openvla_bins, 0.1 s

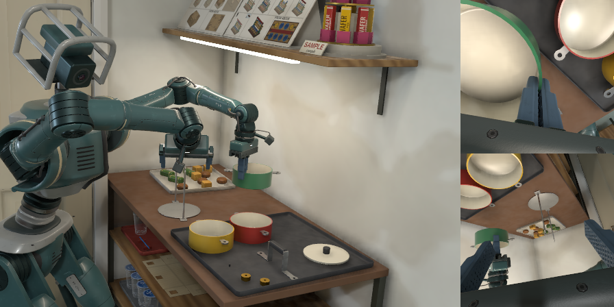R -121 28 1575, -9 49 87, -100 -3 -9, 110. L 39 73 1915, -6 97 25, -52 19 -84, 2. Base. Camera 725, 5 -97 -26

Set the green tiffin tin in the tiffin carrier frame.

128 128 128 128 128 128 255 120 124 131 129 105 122 1 128 128 128
